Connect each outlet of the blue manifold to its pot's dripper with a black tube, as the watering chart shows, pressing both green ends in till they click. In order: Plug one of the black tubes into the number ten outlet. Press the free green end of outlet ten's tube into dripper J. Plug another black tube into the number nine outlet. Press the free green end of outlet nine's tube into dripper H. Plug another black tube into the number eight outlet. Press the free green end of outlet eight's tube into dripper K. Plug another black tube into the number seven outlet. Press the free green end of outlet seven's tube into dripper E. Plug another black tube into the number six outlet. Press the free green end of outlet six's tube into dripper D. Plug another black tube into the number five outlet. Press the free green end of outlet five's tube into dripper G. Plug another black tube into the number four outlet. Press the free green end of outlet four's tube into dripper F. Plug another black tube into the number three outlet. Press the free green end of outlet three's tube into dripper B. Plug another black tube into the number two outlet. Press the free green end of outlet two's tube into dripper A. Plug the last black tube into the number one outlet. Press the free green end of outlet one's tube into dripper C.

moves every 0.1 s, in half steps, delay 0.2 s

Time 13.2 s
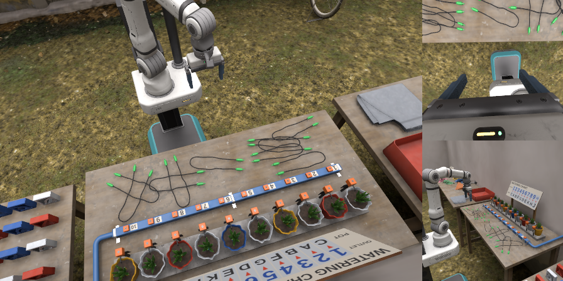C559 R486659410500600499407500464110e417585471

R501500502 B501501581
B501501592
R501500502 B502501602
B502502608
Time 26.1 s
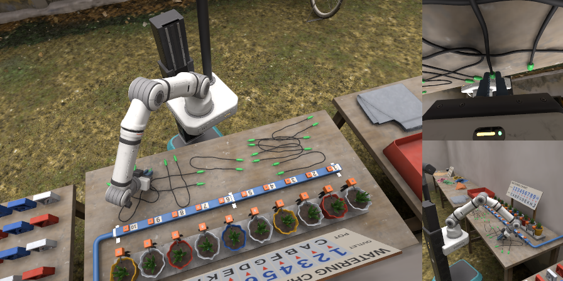C559 R414732351516574565403500523011e437637385

R479378482460478505500
R477380478457478504500
R475380477455476505500
R474378475454476503500
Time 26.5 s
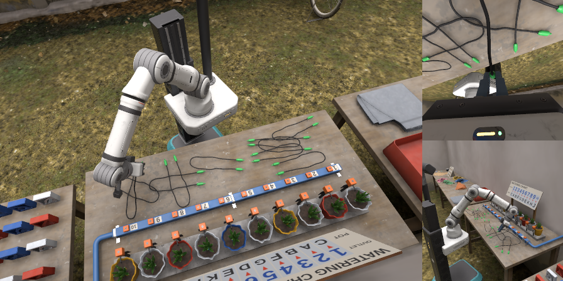C559 R410705347504591542400501507011e445621403

R473378474454476499500
R471376475455476496500
R471376475454476494500
R473376474453476493500
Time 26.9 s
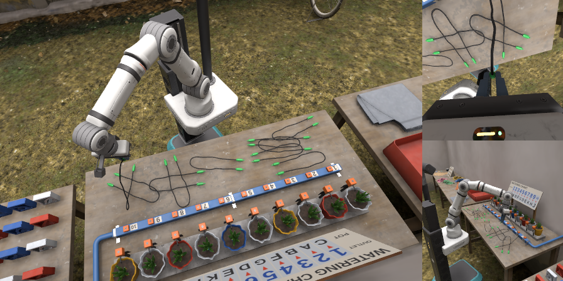C559 R405681342499599513400500491011e449613418

R473374474452474491500
R471374479453474488500
R472372485454476486500
R476374506455476483500
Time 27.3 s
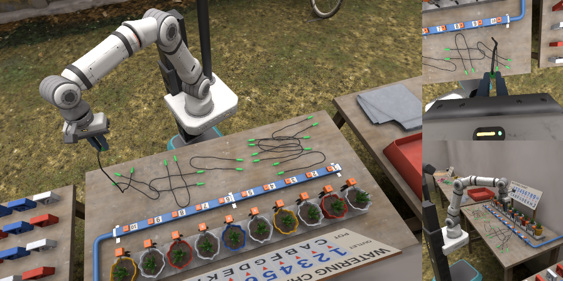C559 R398649336508596475405500469011e448611425

R479380529456474480500
R489414566463478481500
R500460599474484484500
R512514609484490490500
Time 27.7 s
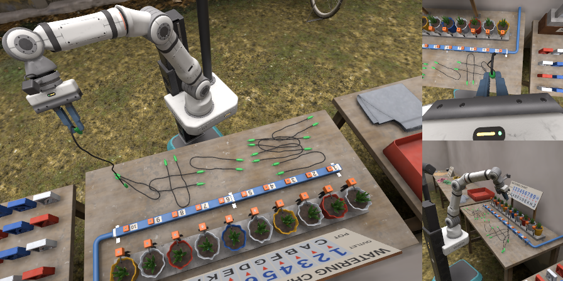C559 R394626340525584451411499454011e443610431

R511564596
R508602563
R503622537
R501630515
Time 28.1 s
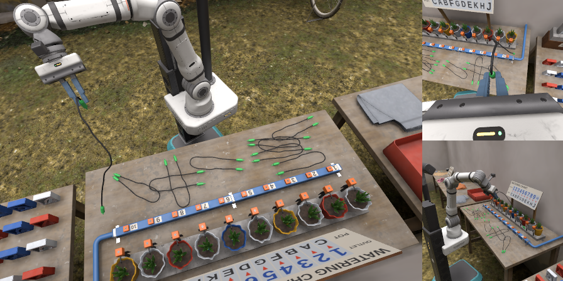C559 R395633362533576444414499449011e454606444

R501630497
R501626479
R499622464
R502614447
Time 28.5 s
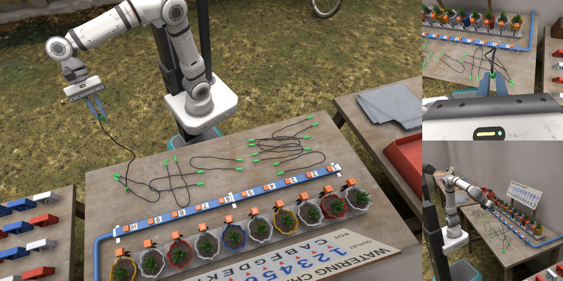C559 R396665363533577445414500448011e455606444

R503606431500502500500
R501596416
R500586405
R503574397
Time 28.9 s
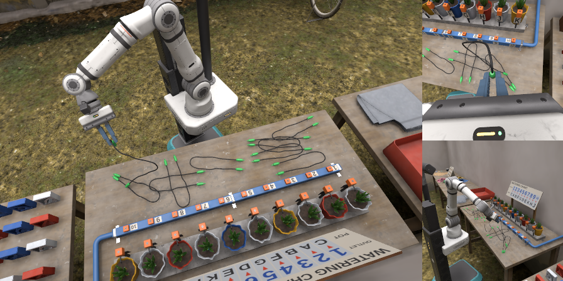C559 R396688348533577446414500448011e445609434

R504566390
R504558383
R507548379
R510530376
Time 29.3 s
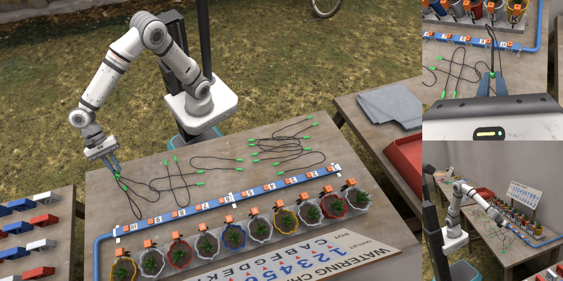C559 R397704325533577446414501448011e435617418

R512514372
R512528381
R513554399
R508568437
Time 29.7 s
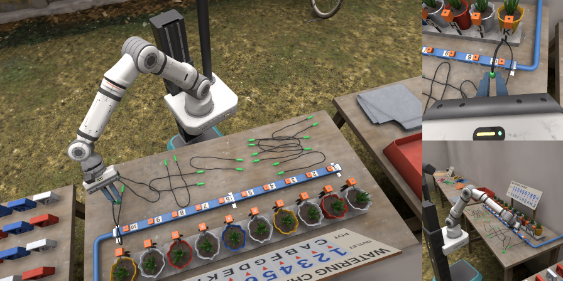C559 R400711298533578446414500448011e430628400

R503566476
R499542498
R500516500
hold
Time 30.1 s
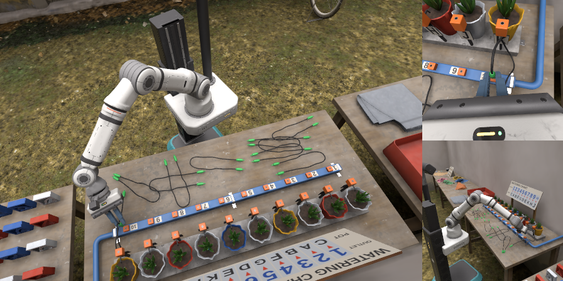C559 R402725290533577445414500449011e428636392

hold
hold
hold
hold
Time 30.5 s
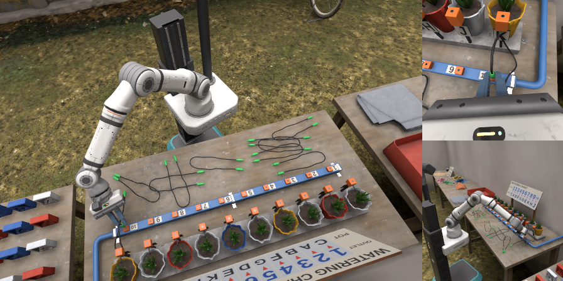C559 R402725290533577445414500449011e428636392

hold
hold
hold
hold
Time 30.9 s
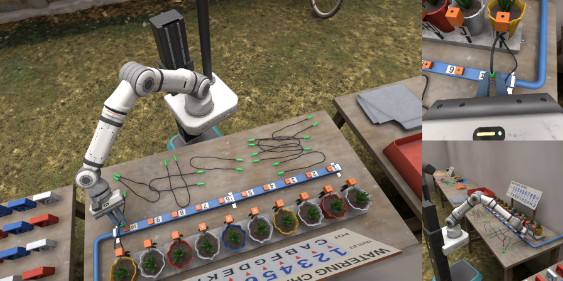C559 R402725290533577445414500449011e428636392

hold
hold
hold
hold
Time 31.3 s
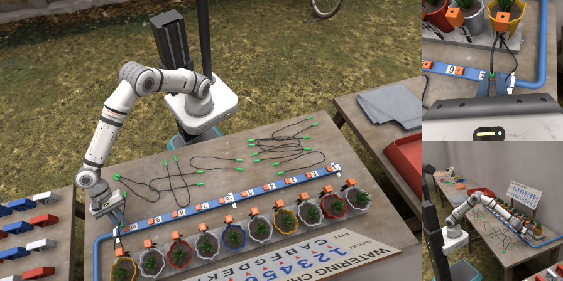C559 R402725290533577445414500449011e428636392

hold
hold
hold
R498510496
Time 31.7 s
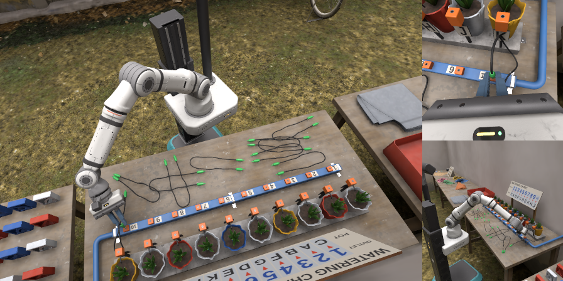C559 R402725290533577445414500449011e428636392

R496520493499500498500
R497520495
R499514498
R500514500
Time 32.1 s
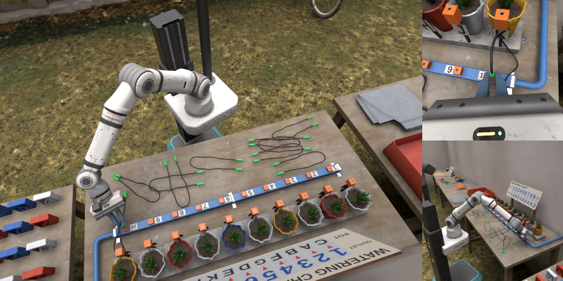C559 R401728289533577445414501449011e426638390

R500522500501500502500
R500528500504500503500
R499534498506500503500
R499530498509500504500
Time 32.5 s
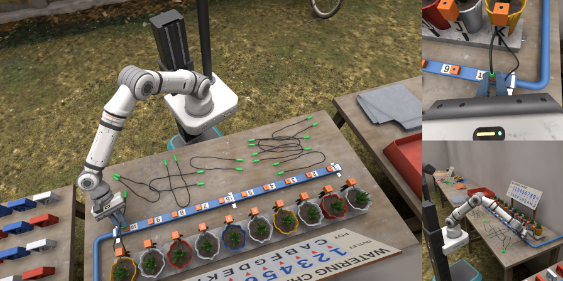C559 R401730289533576444414500449012e426639390

R499522498
hold
R499520498500500500500
R499512498497500499500
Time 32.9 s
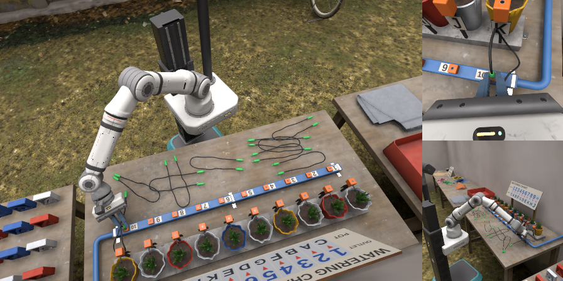C559 R401731289532578446414500449011e426639389

R500504500499502498500
R500502500
hold
R500502500500500500500
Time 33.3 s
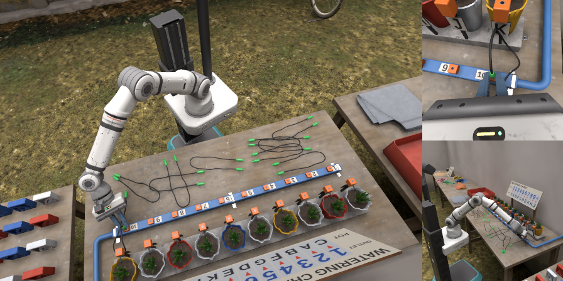C559 R401731289533576444414500449011e426639390

hold
hold
R500502500500500500513
hold
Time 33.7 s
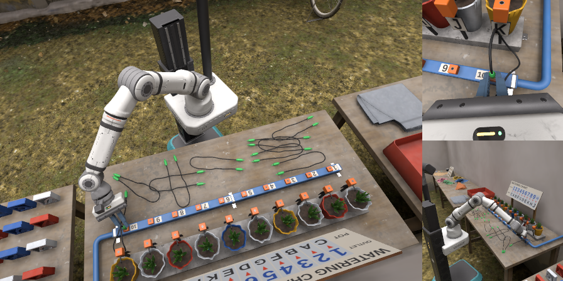C559 R401731289533576444414500449011e426639389

hold
hold
hold
hold
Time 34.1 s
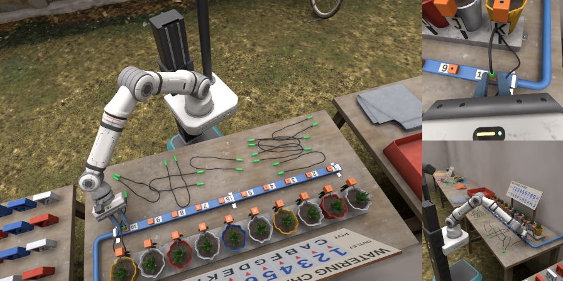C559 R401731289533576444414500449024e426639389

R497496504
R490486516504500503500
R485474532510502506500
R485474549527504513500
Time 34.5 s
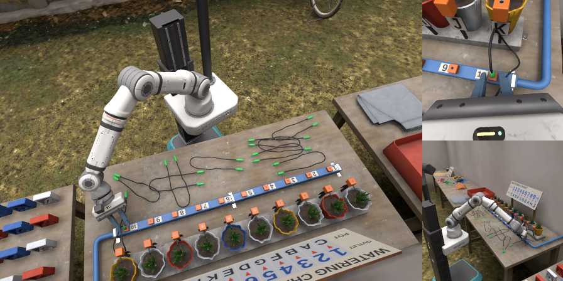C559 R400730291532577445414500449024e426638391

R485480557542508521500
R483490558550510526500
R483496558552510527500
R483504558552510527500
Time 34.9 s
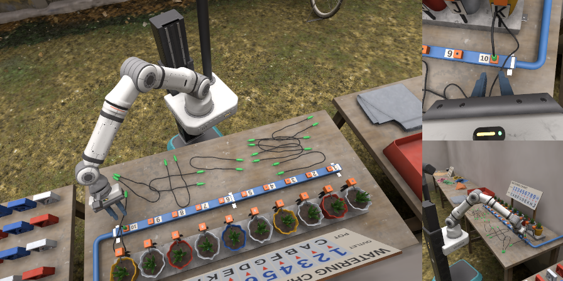C559 R396726304516594471411501455024e431632394

R485508557553510524500
R487514557555510523500
R488518556555510523500
R490524555554508522500
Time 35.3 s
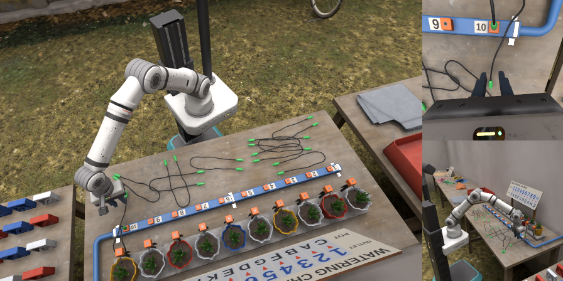C559 R393727315499600504408500461024e434634390

R490526550553508520500
R492528536547508516500
R498526522535506511500
R499516512519504506500
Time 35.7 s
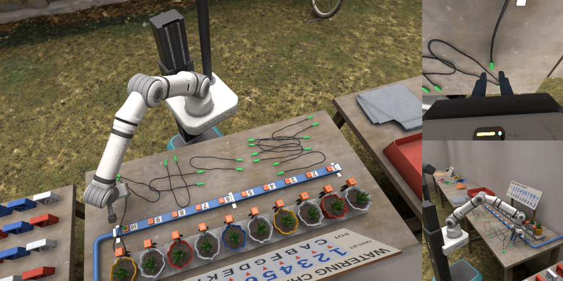C559 R391733325485589543405500468024e435644380

hold
hold
hold
R500502500
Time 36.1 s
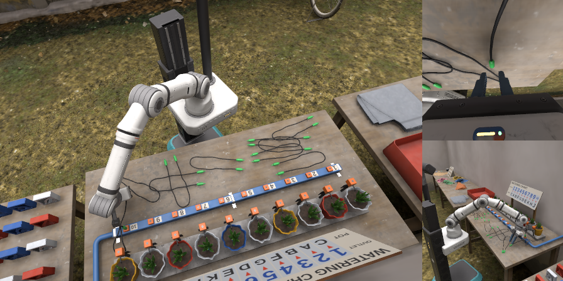C559 R391734326484587548405500469024e434647377

hold
hold
R500502500
hold
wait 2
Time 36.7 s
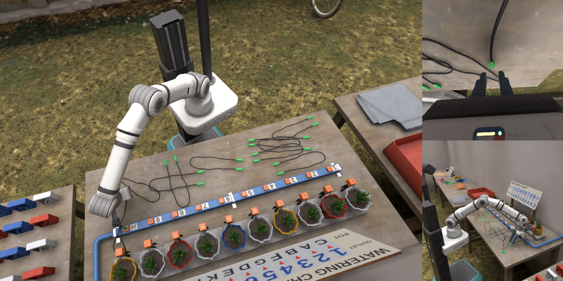C559 R391735326484587548405500469024e434647377

R500518500500502500500
R502534499500504500500
R499534498
R500524500
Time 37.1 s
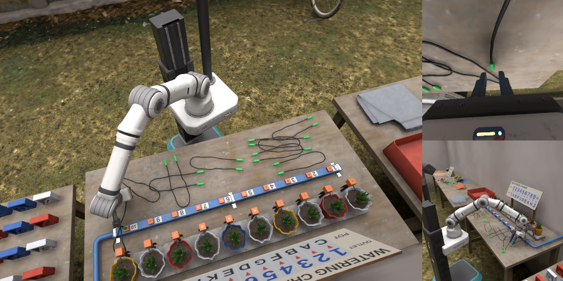C559 R391740326485587548404500471024e434649376

R500516500
R500508500
R500502500
hold
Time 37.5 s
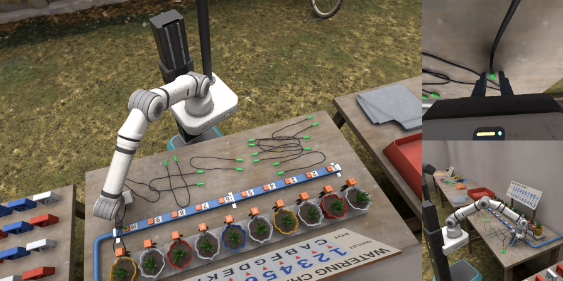C559 R391743326485587548404500471024e433651375

hold
hold
hold
R500498500
hold
R500498500
hold
hold
R500500500500500500476
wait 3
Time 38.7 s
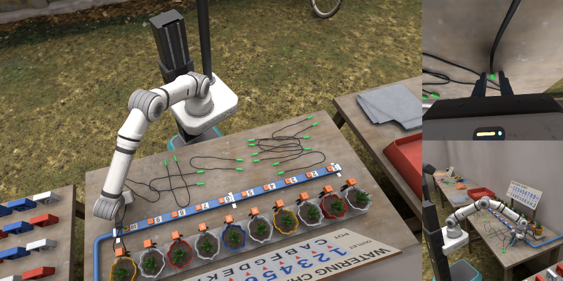C559 R391742326485587548404500471021e433651375

hold
hold
R500496500
R502474499
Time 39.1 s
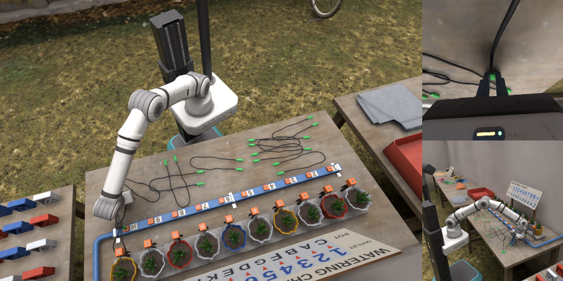C559 R391742326485587548404500471011e433651375

R504448495495500498500
R512424485481498494500
R518410475465496489500
R529406460457496486500
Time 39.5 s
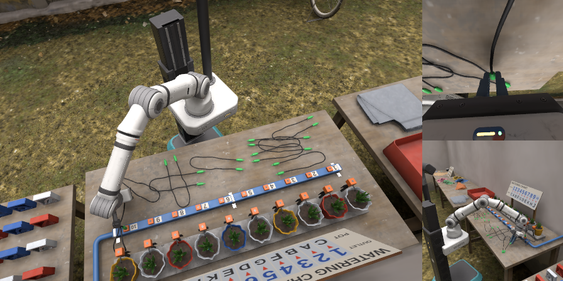C559 R392732324487590542405500470011e435645379

R540412447451494485500
R551424433448494482500
R556430426447494480500
R560442417446494478500
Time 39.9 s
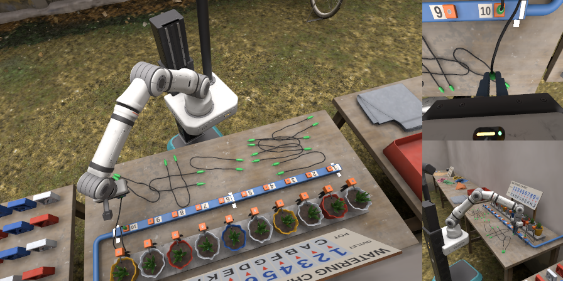C559 R402711311499600503406500465011e440631391

R566452410443494478500
R570462405443494478500
R574474403443494478500
R574486400444494475500
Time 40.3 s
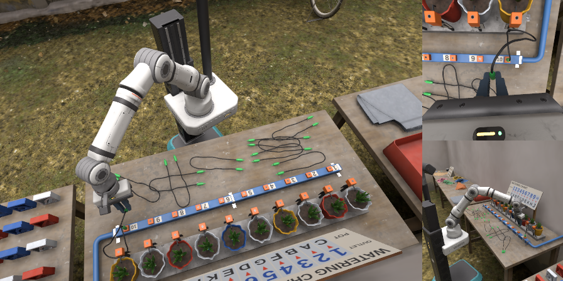C559 R415702294513594468408500461011e443625397

R569498408447494476500
R550512431459496481500
R532520457470496486500
R514516479485498492500
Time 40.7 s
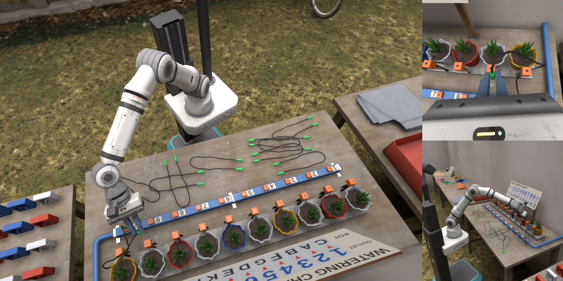C559 R429701276529573438410500457011e444627394

R503510494495500498500
hold
hold
R502510499496500497500
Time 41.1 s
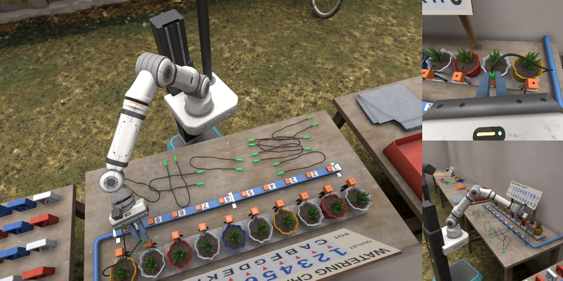C559 R431703273532567433410500457011e444628393

R502516499491500496500
R500516500
R500514500
R500516500
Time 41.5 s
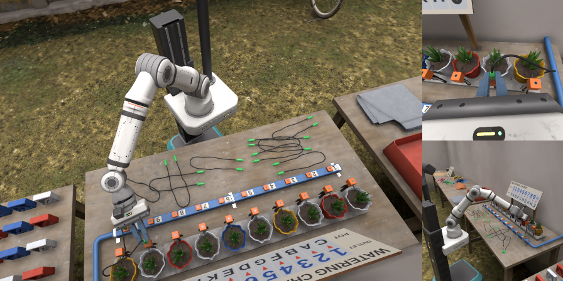C559 R431706273533564431410500457011e443628392

R500520500
R502528499504500503500
R502534499506500503500
R502532499510500502500
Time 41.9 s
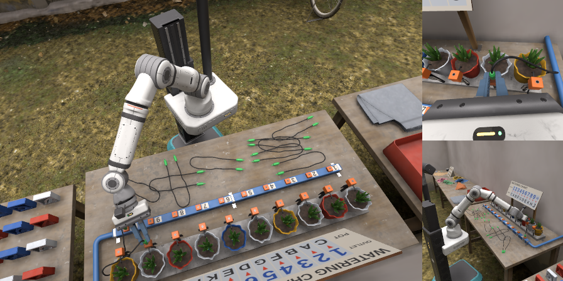C559 R432708273533564430410499457011e443629392

R500524500510500502500
R501522502505500502500
R499520503500500500500
R499510503499500498500
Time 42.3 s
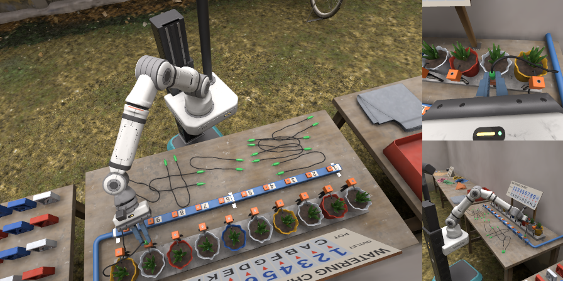C559 R432709273533565431410499457011e443630391

R499502503
R499500503502500499500
hold
hold
